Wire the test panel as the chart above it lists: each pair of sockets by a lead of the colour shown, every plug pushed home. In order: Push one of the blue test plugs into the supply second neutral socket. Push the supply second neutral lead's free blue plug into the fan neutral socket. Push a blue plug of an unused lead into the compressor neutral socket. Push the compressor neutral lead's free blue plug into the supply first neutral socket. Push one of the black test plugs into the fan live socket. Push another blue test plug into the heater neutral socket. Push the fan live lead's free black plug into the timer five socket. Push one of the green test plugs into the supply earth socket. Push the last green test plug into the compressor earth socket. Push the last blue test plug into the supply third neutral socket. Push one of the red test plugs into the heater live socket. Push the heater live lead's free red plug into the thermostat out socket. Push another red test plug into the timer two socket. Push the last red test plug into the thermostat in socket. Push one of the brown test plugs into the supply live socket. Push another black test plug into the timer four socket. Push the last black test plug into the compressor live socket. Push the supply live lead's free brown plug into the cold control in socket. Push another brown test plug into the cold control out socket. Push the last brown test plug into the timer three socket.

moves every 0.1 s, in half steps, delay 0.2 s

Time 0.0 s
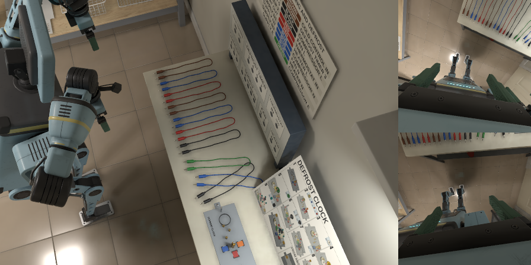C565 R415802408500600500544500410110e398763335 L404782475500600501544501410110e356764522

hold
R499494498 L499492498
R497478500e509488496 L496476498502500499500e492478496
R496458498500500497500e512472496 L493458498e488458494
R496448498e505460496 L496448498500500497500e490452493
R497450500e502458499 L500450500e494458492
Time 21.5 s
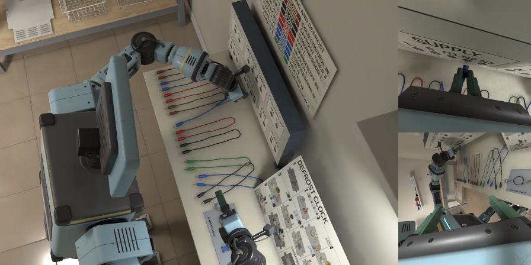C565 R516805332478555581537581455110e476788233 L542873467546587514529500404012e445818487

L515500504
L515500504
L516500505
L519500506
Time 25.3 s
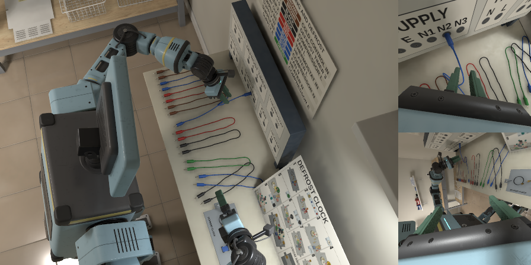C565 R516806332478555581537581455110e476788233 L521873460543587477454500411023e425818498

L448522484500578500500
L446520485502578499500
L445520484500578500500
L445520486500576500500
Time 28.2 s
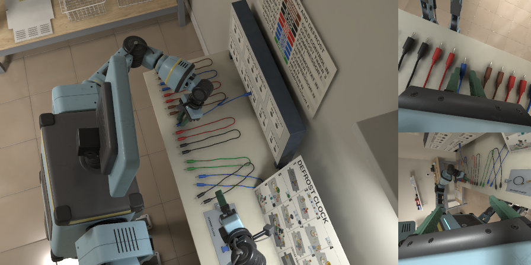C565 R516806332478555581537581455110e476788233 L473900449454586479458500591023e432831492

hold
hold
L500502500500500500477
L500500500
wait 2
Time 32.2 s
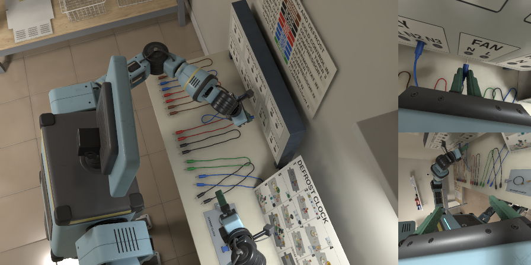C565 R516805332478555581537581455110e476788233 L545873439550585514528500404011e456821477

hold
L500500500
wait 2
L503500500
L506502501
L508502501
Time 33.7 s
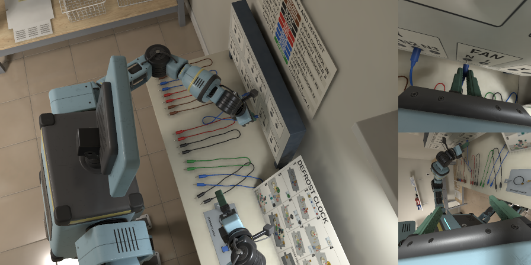C565 R516805332478555581537581455110e476788233 L549873441550586514528500404011e458821475

L515500504
L518500504
L522502506e507494492
L521502504
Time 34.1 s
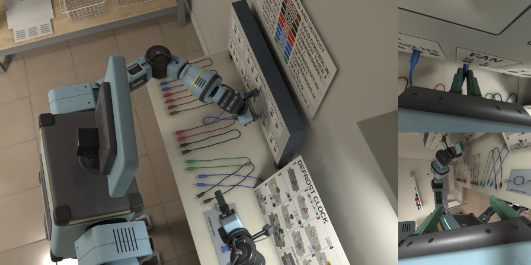C565 R516805332478555581537581455110e476788233 L551873441549586514528500404012e459821473

L521502504
L524502505
L528502507
L506502501500500497500
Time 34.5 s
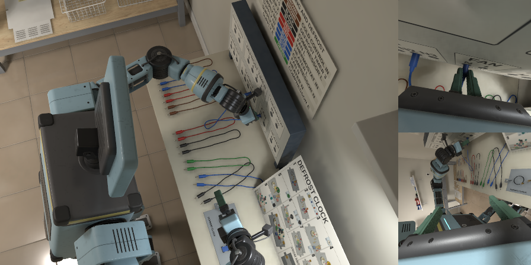C565 R515805332478555581537581455110e476788233 L552873441548586514528500404011e460820472

hold
L504504499
hold
hold
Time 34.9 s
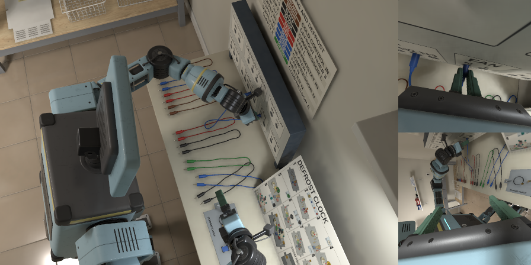C565 R516805332478555581537581455110e476788233 L552873441549586515528500404011e460820473

hold
L503502498499502496500
L502502499
L500502497
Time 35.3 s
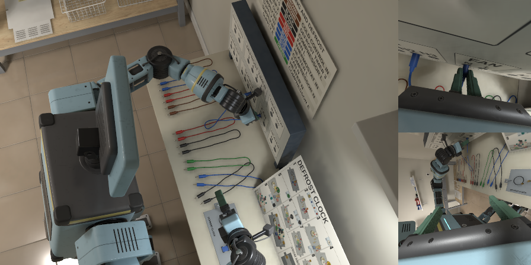C565 R516805332478555581537581455110e476788233 L552873441550586515528500404011e459820473

L500502497500500500500
hold
hold
L500502497500500500512
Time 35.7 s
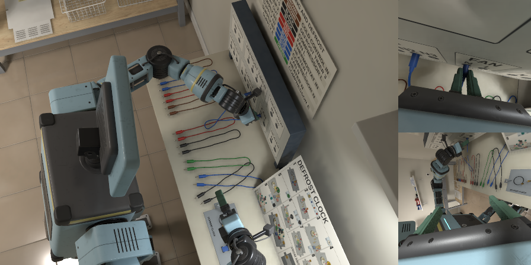C565 R516805332478555581537581455110e476788233 L552873441550585515528500404011e459820473

hold
hold
L500500503
L494496502
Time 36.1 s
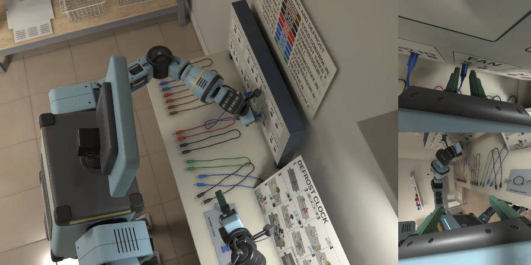C565 R516806332478555581537581455110e476788232 L552873441550585515528500404023e459821473

L486490498
L474484495500504500500
L458478494500508500500
L448480504500520500500
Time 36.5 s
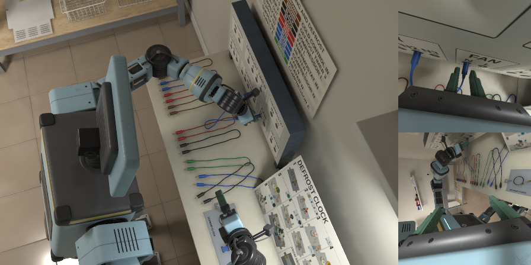C565 R516806332478555581537581455110e476788233 L549872440550585514527500404023e457820475

L440492520500540500500e438490561
L438506534500556500500e420494567
L438514541501564502500e414500562
L438516544501568502500e420494553
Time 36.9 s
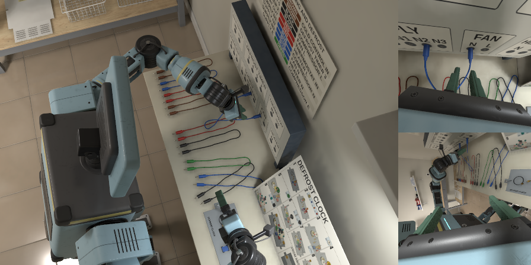C565 R516806332478555581537581455110e476788233 L536870444552585500500500400023e444818487

L440518543500566503500e427494542
L443514540500566500500e434500532
L443514540500566500500
L440520543501564502500
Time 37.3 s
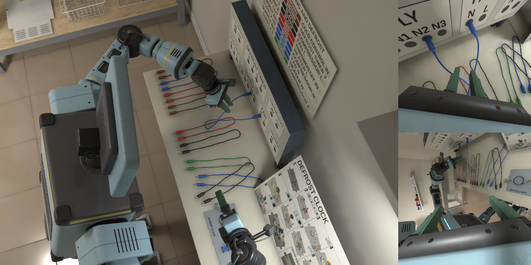C565 R516805332478555581537581455110e476787232 L522873453545586475452500412023e427817497

L438518544503566500500
L435518544503570500500
L432518546500572500500
L432518549500574500500
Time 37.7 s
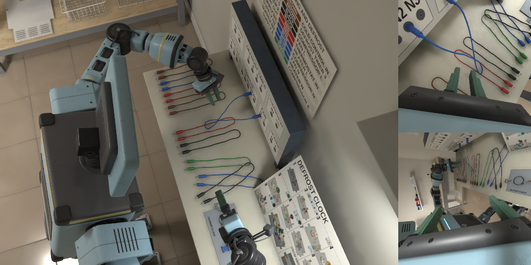C565 R516806332478555581537581455110e476787233 L508877462527586457415500447023e419820500

L430520550503574500500e496500501
L430518550503574500500e500498500
L430518553502574499500e503502500
L430520553502576499500e502504499
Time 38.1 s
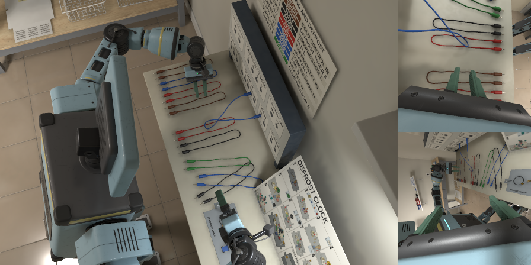C565 R516805332478555581537581455110e476787233 L492881473500586450400500499023e417821500

L430518553502576499500
L431520554503574500500e500494500
L429522556503574500500e492492503
L432518556503574498500e484494505
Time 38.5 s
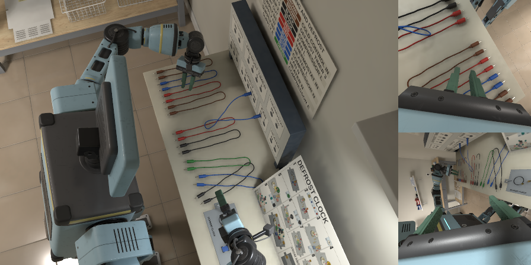C565 R516806332478555581537581455110e476787233 L476885485473587458415500553023e417821500

L432518553502572499500
L437516552502568499500
L451516542502554499500
L469510528500536500500
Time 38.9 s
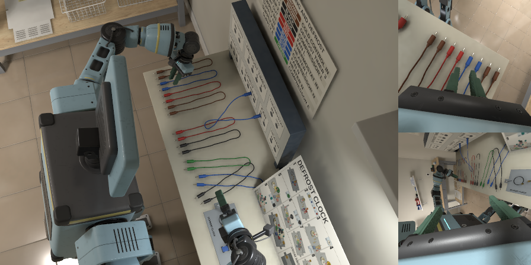C565 R516806332478555581537581455110e476787233 L461889496456587478456500590023e412820501

L484504515500520500500
L494500505
hold
hold
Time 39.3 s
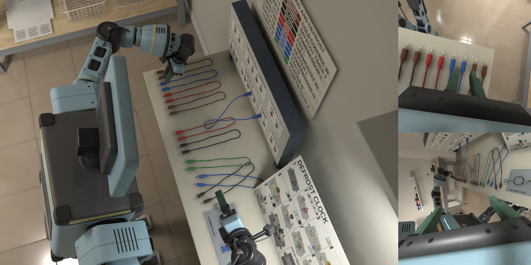C565 R516806332478555581537581455110e476787233 L457890500453587487473500596023e409820502

hold
L493514498
L486530495
L485538494
L489536496
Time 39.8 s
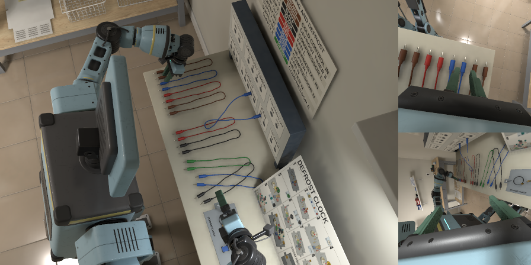C565 R516806332478555581537581455110e476787233 L455893500453587487472500596023e408821502

L493532498
L496524498
L499512498
hold
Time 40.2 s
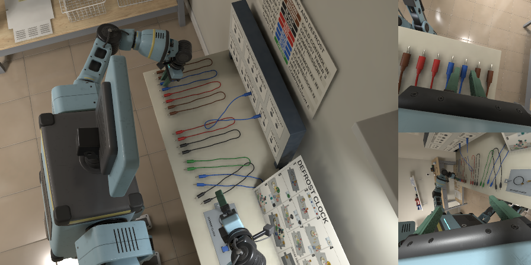C565 R516806332478555581537581455110e476787233 L453900499453587486472500596023e408823502

hold
L500504500500502500477
L500502500
hold
hold
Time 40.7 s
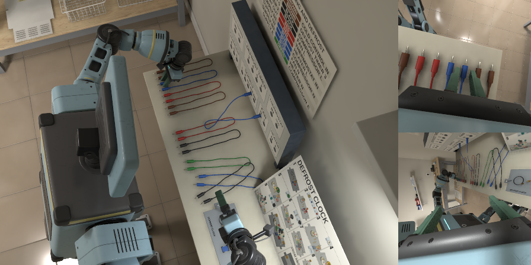C565 R516806332478555581537581455110e476787233 L453900499453587487473500596012e408823502

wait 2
L500490500
L500478500500496500500
L511464502500484500500
L524458502500468500500e508484501
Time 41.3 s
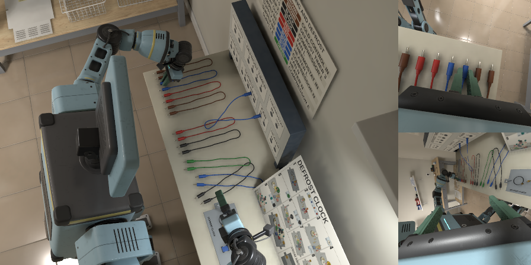C565 R516806332478555581537581455110e476787233 L453898499453587487473500596011e407822502

L541464504498448501500
L553474508498434501500
L559478508500426500500
L562478509500422500500
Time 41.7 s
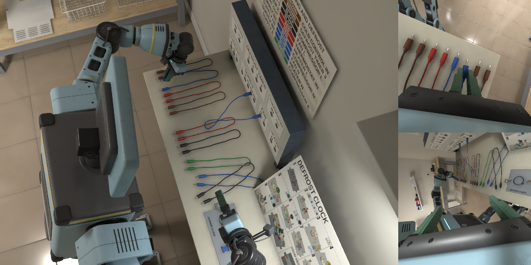C565 R516806332478555581537581455110e476788233 L460890500459587473445500583011e411821501

L562478509500422500500
L560480510500424500500e507494500
L559480508500424500500e498490501
L557478510500424500500e490492503
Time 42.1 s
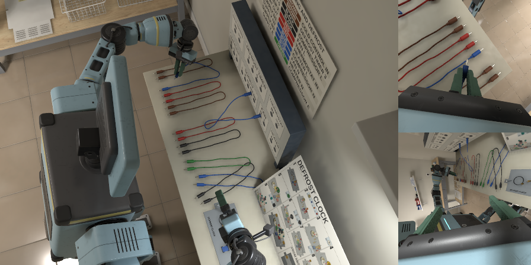C565 R516805332478555581537581455110e476788233 L474886502481587455408499538011e414821501

L555478514499422498500e484494505
L555480514499422498500e482494506
L555480514500424500500e478492504
L555480514498424501500e480490503
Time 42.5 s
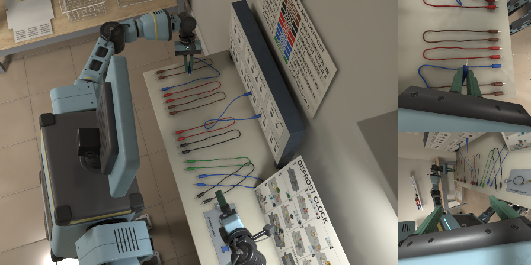C565 R516805332478555581537581455110e476788233 L486881505509587452402500480011e411819502

L555478514500422500500
L554478515500422500500
L555478516500422500500
L556476518498422501500
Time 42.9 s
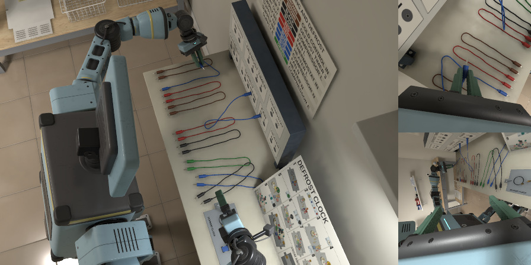C565 R516805332478555581537581455110e476787233 L499877508534588466430500429011e408817502

L556476515498424501500
L555478516500424500500e525482496
L553480518500426500500
L549484516499430498500
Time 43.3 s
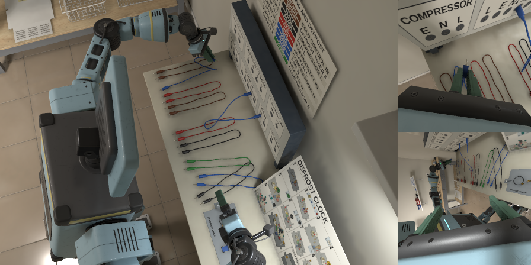C565 R516806332478555581537581455110e476787233 L511872512547588490480500402011e411814502

L541500512499450498500
L530518510500472500500
L519524508498486501500
L511520504
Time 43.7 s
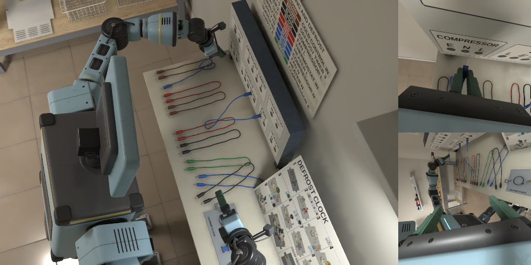C565 R516805332478555581537581455110e476788233 L521870515548587511524500403011e420814500

L503510500500500500500
hold
L500500500
hold
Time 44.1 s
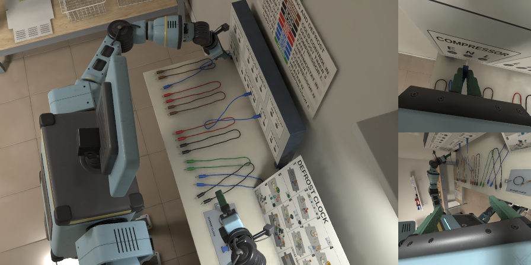C565 R516806332478555581537581455110e476788233 L523873516547587513527500404011e422815499

hold
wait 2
L503502500
L505502504
L505502504
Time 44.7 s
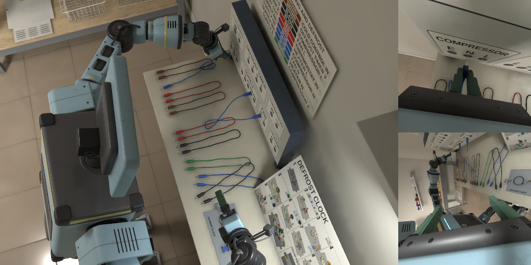C565 R516805332478555581537581455110e476788233 L523873516547587513527500404011e422815499

L506500501
L508500501
L510500503
L510500503
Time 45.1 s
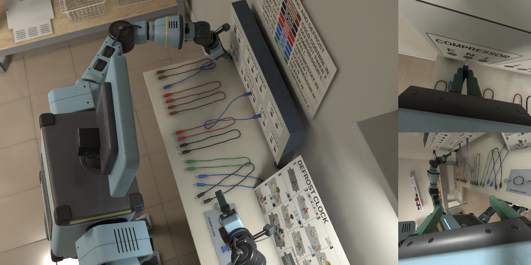C565 R516806332478555581537581455110e476788233 L525874517547587513527500404011e424815498

L514500505
L514502502
L515500504
L519502506
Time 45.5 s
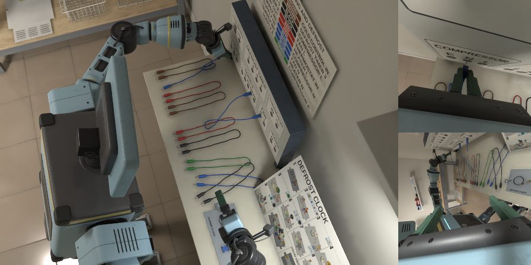C565 R516805332478555581537581455110e476788233 L526874517546588513527500404012e426815497

L522502506
L524502505
L504504502500500500500
L503504500500500497500
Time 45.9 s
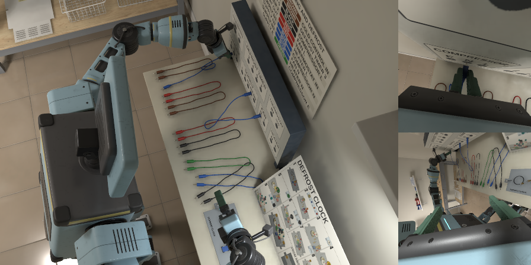C565 R515805332478555581537581455110e476788233 L527873518545588512527500404012e428816497

hold
hold
hold
hold
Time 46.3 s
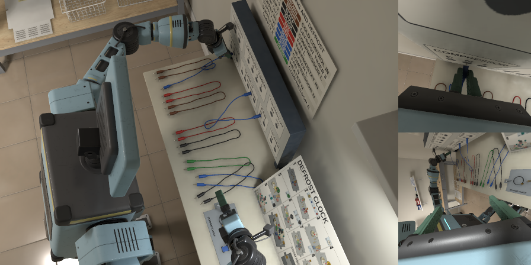C565 R516805332478555581537581455110e476788233 L527873518545588512527500404012e427815497

L502502499502500496500
L499502498
hold
hold
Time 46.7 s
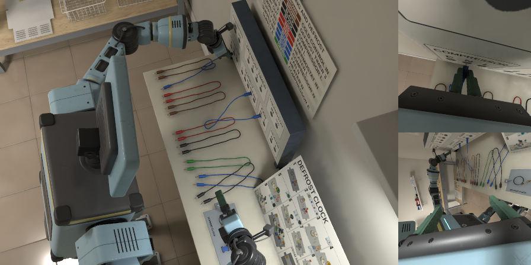C565 R516806332478555581537581455110e476788233 L527873518547587513527500404012e426815498

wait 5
L502502499
L506502501
L510502500
L514502502
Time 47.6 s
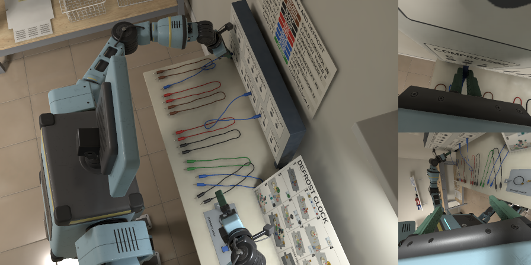C565 R516805332478555581537581455110e476788233 L527873518547587513527500404012e427816497

L518504504
L524504505
L526504505
L530504507
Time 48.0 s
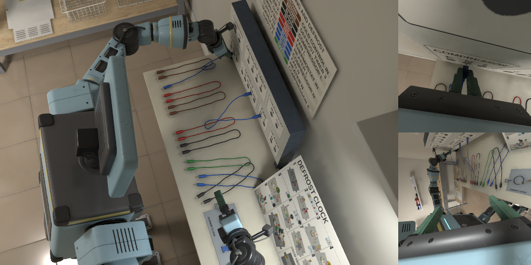C565 R515805332478555581537581455110e476788233 L527873518545588513528500404012e428816496

L533504508
L504504502500500500500
L499504498500500497500
hold
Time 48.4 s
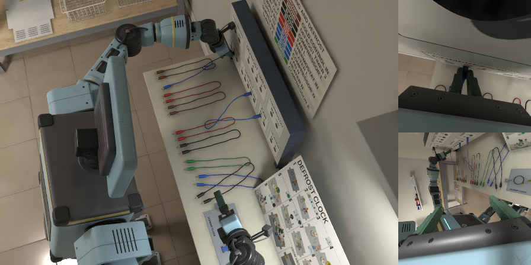C565 R516806332478555581537581455110e476788232 L529873518545589513528500404012e430816496

L502504499
hold
hold
L499504498500502497500
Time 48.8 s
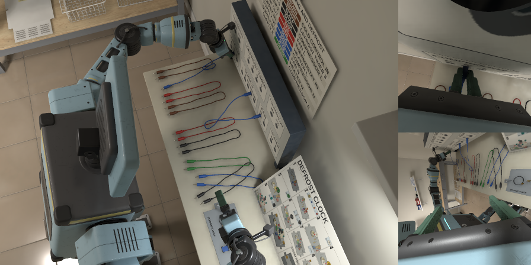C565 R516806332478555581537581455110e476788233 L529873518545588513528500404012e429816496

L496504498
L495504496
L495504496500500500500
hold
hold
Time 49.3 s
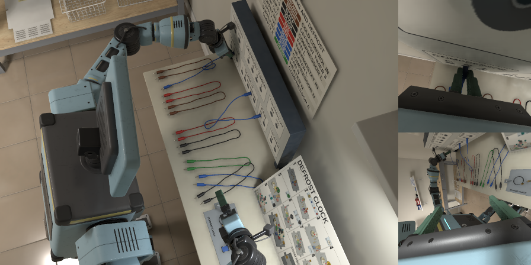C565 R516806332478555581537581455110e476788233 L529873518547587513527500404012e428816497

L500500500500500500500
hold
hold
hold
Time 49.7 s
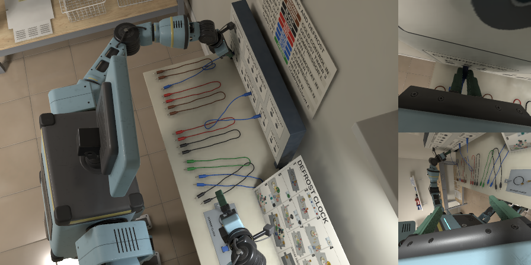C565 R516806332478555581537581455110e476788233 L529873518547587513528500404012e428816497

L497500500500500500511
hold
hold
hold
hold
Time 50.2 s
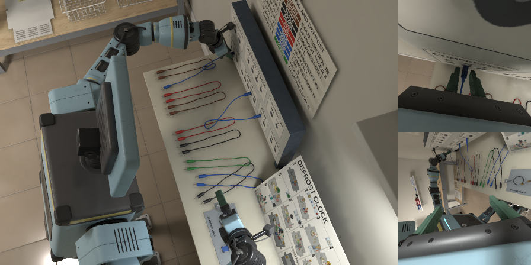C565 R516805332478555581537581455110e476788233 L529873518547587513528500404023e428816497

L490496497
L478492494
L466484491500506500500
L453478488500512500500
L448484484500528500500
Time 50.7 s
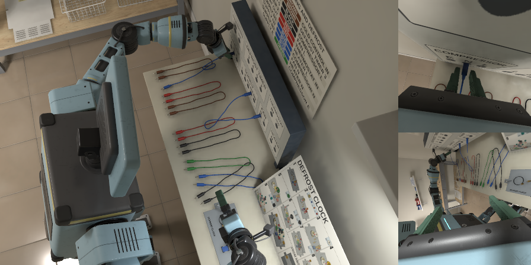C565 R516805332478555581537581455110e476788233 L525872517547587513527500404023e423815499

L448498481500548500500
L448512481500564500500
L451518482500572500500
L450520480501576502500
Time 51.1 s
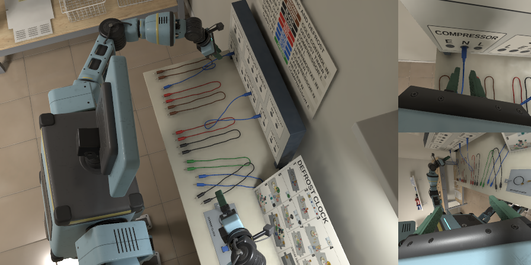C565 R516805332478555581537581455110e476788233 L514870513549587500500500400023e410816502

L449520478501578502500e491504502
L447520480500578500500e497502500
L448520481502578499500
L448522481502578499500
